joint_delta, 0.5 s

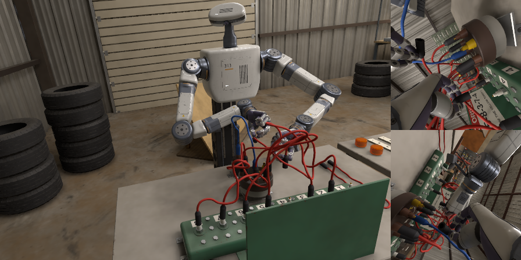R joints 40 22 -80 125 -41 -97 -5, 493 -62 244, 75 -63 -19, 65 75 7, 3, tips 17 36 123, 22 54 125, 6 53 122, -10 43 56, -22 42 51. L joints 55 33 -78 91 -13 0 -8, 644 -25 203, 92 -34 -19, 33 94 -6, 12, tips 15 -33 125, 24 -60 125, 6 -59 124, -10 -43 55, -22 -42 51. Torso joints 821. Base. Camera 1393 -489 674, -91 18 -37, 23 97 -9

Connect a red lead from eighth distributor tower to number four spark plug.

R490496444413386504522497t498503501i502496501m500499503r500497510l501497508 L524371502254492612497488t503475491i498512495m500512495r500501500l500500500 B500500500
